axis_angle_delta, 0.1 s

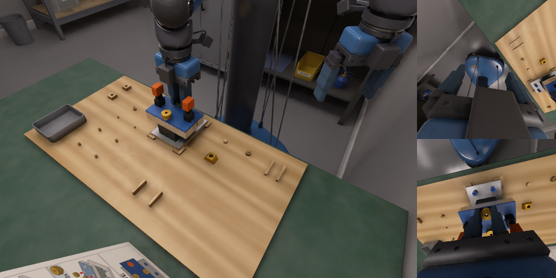R 353 -299 106, 0 0 -100, 66 75 0, 24. L 468 40 202, 0 0 -100, 0 -100 0, 94. Base. Camera 823 -280 481, -66 8 -74, 10 99 2

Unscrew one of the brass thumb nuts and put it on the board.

right position: 0.0 0.0 0.1; rotation: 0.00 -0.01 1.00 29.2; gripper: 0.0
left position: 0.0 0.0 0.0
base: 0.0 0.0 0.0
